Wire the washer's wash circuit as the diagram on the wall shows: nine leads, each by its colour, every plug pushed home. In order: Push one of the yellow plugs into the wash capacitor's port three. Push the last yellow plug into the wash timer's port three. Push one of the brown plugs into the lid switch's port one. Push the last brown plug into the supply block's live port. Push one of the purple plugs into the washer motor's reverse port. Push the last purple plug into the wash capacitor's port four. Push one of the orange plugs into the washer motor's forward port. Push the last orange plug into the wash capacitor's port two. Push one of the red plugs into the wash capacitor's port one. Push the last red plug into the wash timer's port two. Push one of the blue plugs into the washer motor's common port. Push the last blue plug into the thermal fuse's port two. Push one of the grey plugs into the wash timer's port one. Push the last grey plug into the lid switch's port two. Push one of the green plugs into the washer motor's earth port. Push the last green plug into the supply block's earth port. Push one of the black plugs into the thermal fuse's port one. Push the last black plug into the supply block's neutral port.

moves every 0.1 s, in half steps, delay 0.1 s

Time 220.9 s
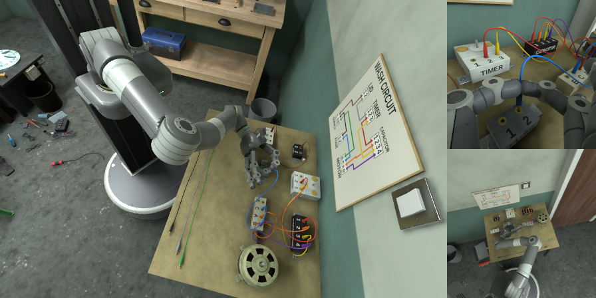C557 R566678337558521421420493440000t500488659i530595676m500507661r470594676e482612320

R480506519t500508495m500487492
R484510517t500510494m500485491
R493512512t500511493m500483489
R496510506t500512492m500482488
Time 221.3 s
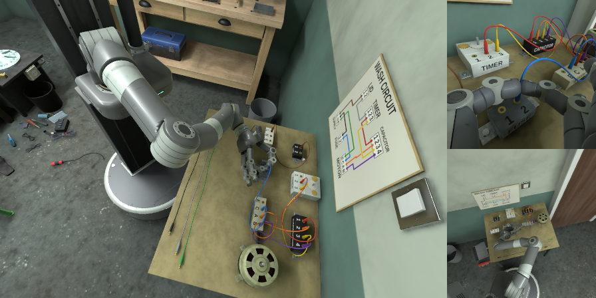C557 R564678340558520421420493440000t500488659i530595676m500507661r470594676e481615320

Rt500513491m500480486
hold
hold
R496516506t500515489m500477483e505498506
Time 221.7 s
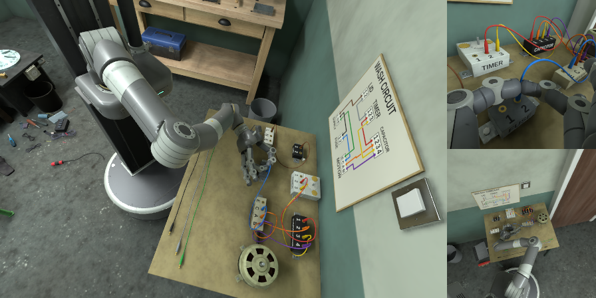C557 R564678340558520421420493440000t500488659i530595676m500507661r470594676e481615320

R495524507t500517488m500474481e506504508
R495528507t500518487m500474480e503514505
R495534507
R493534508m500473479
